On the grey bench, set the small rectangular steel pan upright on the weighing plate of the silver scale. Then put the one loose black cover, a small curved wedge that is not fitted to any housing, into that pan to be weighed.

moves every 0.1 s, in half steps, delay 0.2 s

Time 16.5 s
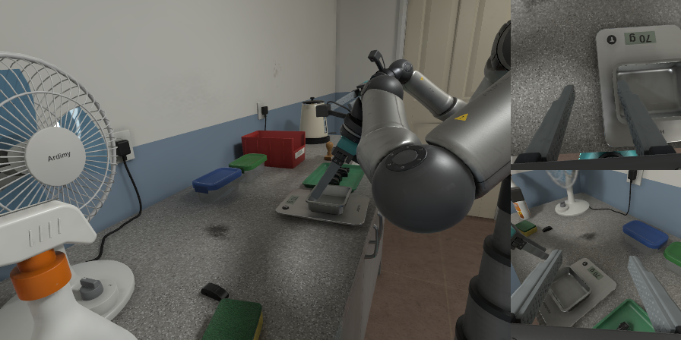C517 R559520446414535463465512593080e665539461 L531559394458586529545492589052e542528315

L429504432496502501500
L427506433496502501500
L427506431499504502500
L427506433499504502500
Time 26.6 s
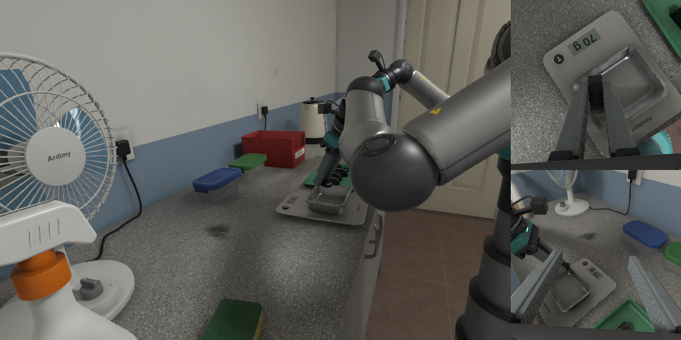C517 R559520446414535463465512593080e665539461 L539561413473588539583500556016e540527326

hold
hold
hold
hold
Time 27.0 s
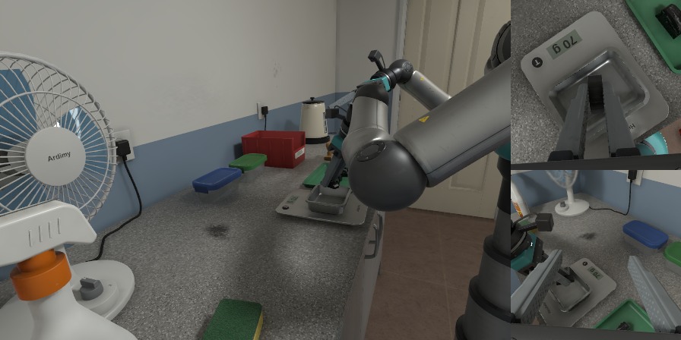C517 R559520446414535463465512593080e665539461 L544565418473588539583500556016e541530332

L502518500
L504536499
L504544499
L502544500
L500536500
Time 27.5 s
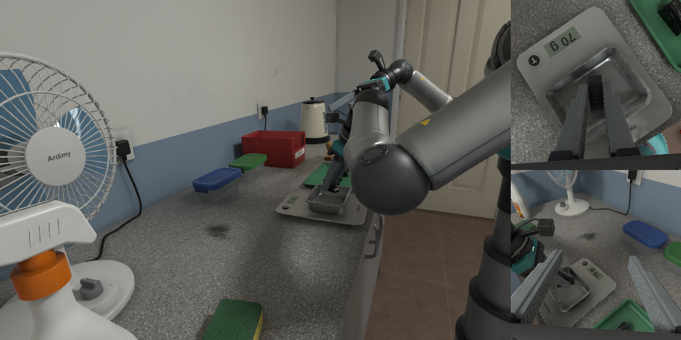C517 R559520446414535463465512593080e665539461 L544569418474588539583500556016e542532331

L500526500
L500514500
hold
hold
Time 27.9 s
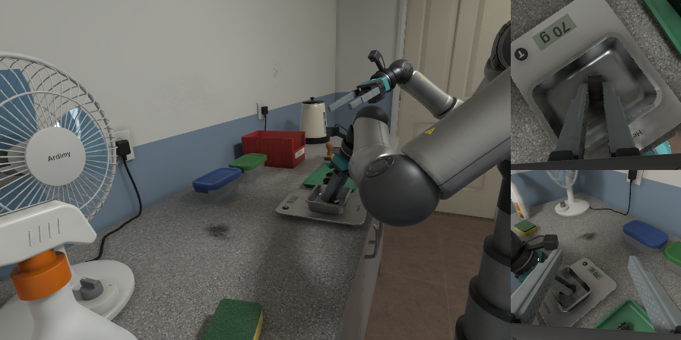C517 R559520446414535463465512593080e665539461 L544576418473588539583500556016e544535329

L500500500500500500514
L500498500
hold
L500494500
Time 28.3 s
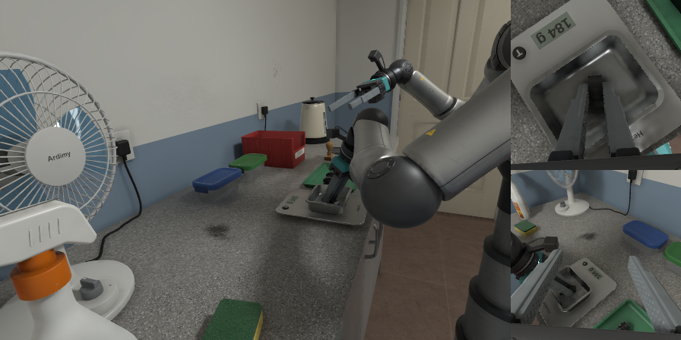C517 R559520446414535463465512593080e665539461 L544577418473588539583500556018e544535329

L501478498
L505458495
L508436490
L509424486
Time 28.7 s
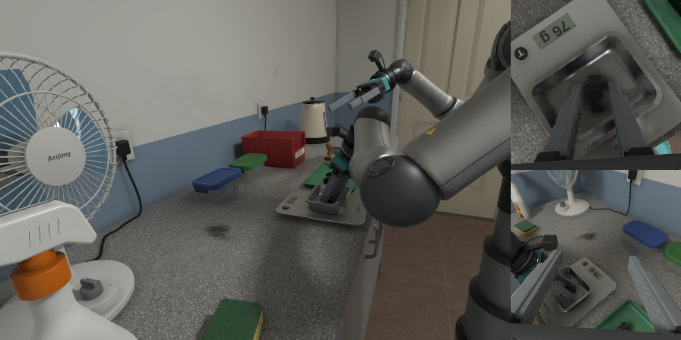C517 R559520446414535463465512593080e665539461 L545575417473588539583500556030e544534329

L510418481
L512420481e476460514
L512432483e476456512
L511448485e477452505
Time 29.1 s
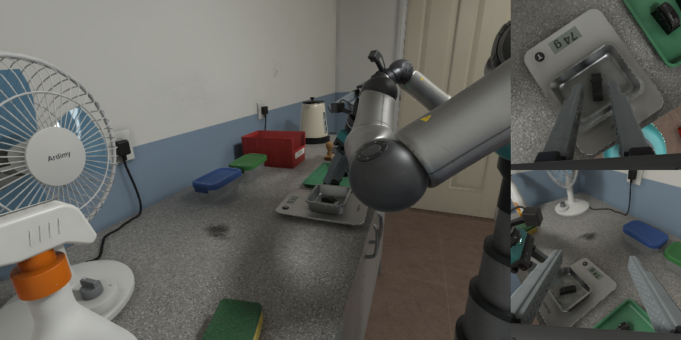C517 R559520446414535463465512593080e665539461 L547559414473588540583500556030e540529331

L506472490
L501492496
L500500500
hold
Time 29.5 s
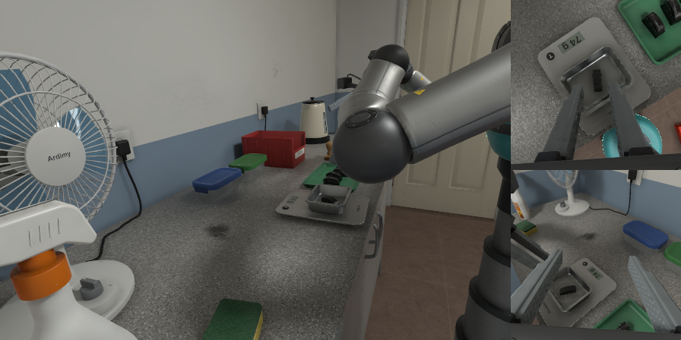C517 R559520446414535463465512593080e665539461 L549548411473588540583500556030e536520332

hold
hold
hold
hold
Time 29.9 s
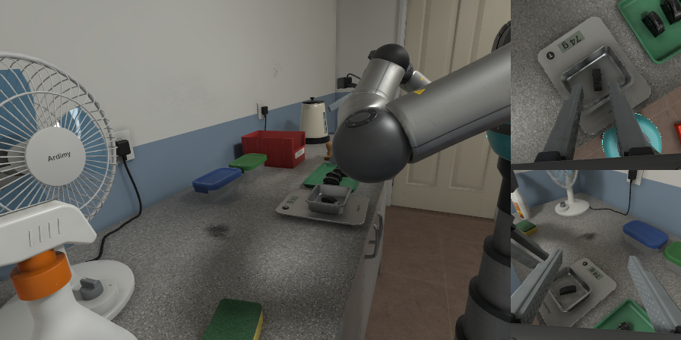C517 R559520446414535463465512593080e665539461 L549548411473588539583500556030e536520332

hold
hold
hold
hold
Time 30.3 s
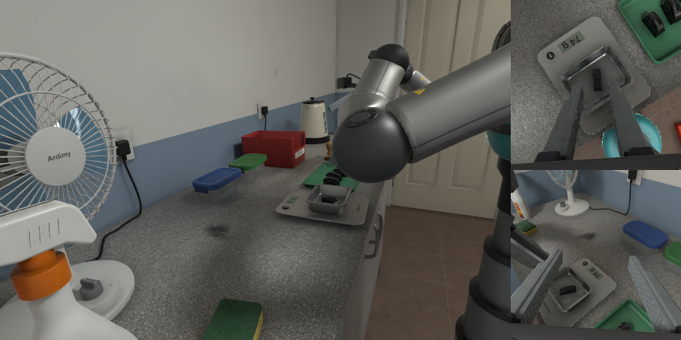C517 R559520446414535463465512593080e665539461 L549548411473588539583500556030e536520332

done
